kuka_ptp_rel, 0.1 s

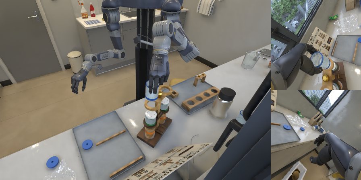R joints -57 5 73 101 9 -42 -16, 543 -279 163, 42 -5 -91, 90 -11 42, 50, tips 15 14 124, 24 80 125, 6 79 125, -10 40 66, -21 39 60. L joints 29 74 -47 74 37 -92 30, 647 229 394, 0 -1 -100, -99 -14 0, 50, tips 15 -12 124, 24 -78 125, 7 -76 125, -10 -43 56, -22 -41 51. Torso joints 700. Base. Camera 1155 310 800, -73 -24 -64, -30 95 -1

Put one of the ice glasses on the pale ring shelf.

R: PTP_REL {A1 -0.03, A2 0.00, A3 -0.01, A4 0.02, A5 -0.05, A6 -0.01, A7 0.05}
R: GRIP(50.6)
L: PTP_REL {A1 0.58, A2 -0.84, A3 -0.31, A4 0.50, A5 -0.54, A6 0.73, A7 -0.29}
L: GRIP(35.6)
